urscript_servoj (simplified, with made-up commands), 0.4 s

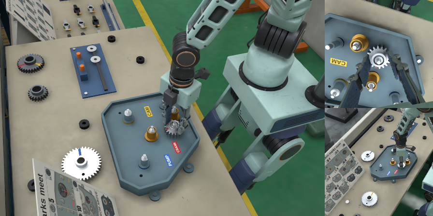R joints -37 19 -35 143 27 24 -52, 319 21 74, 0 0 -100, -50 87 0, 43. Torso joints 405. Base. Camera 605 551 828, -27 -60 -75, -94 34 7
servoj([-0.6439, 0.3289, -0.6116, 2.4933, 0.4744, 0.4193, -0.9058])
rq_move(175)
set_torso([0.405])
set_base([0.000, 0.000, 0.0000])

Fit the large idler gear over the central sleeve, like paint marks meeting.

servoj([-0.7289, 0.2073, -0.7634, 2.4391, 0.2837, 0.5613, -0.7506])
rq_move(148)
